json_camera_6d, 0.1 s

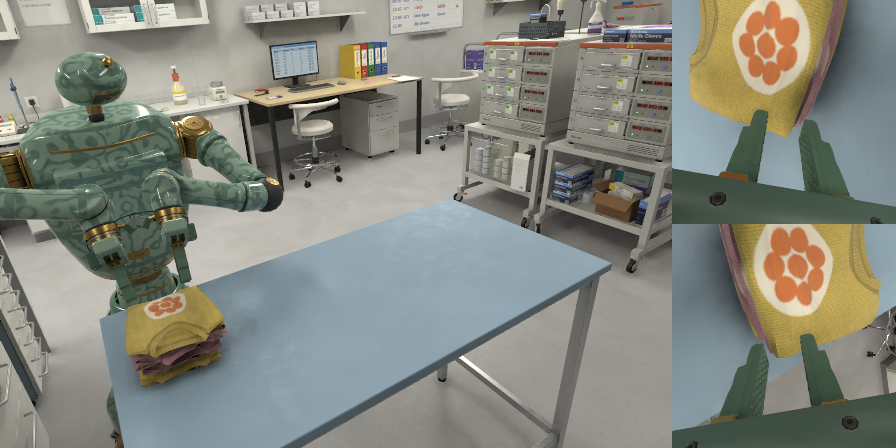R -432 149 924, 42 91 -4, 34 -20 -92, 28. L -334 117 974, 28 95 -11, -38 22 90, 28. Base. Camera 606, -7 -90 -43
{"right": {"position": [-0.432, 0.149, 0.924], "rotation": [0.838, -0.374, 0.397, 0.344, -0.203, -0.917], "gripper": 0.028}, "left": {"position": [-0.334, 0.117, 0.974], "rotation": [-0.880, 0.207, -0.427, -0.383, 0.220, 0.897], "gripper": 0.028}, "base": [0.000, 0.000, 0.000]}

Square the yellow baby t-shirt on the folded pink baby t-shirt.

{"right": {"position": [-0.436, 0.137, 0.925], "rotation": [0.841, -0.367, 0.397, 0.360, -0.167, -0.918], "gripper": 0.032}, "left": {"position": [-0.338, 0.106, 0.975], "rotation": [-0.879, 0.212, -0.427, -0.393, 0.184, 0.901], "gripper": 0.032}, "base": [0.000, 0.000, 0.000]}
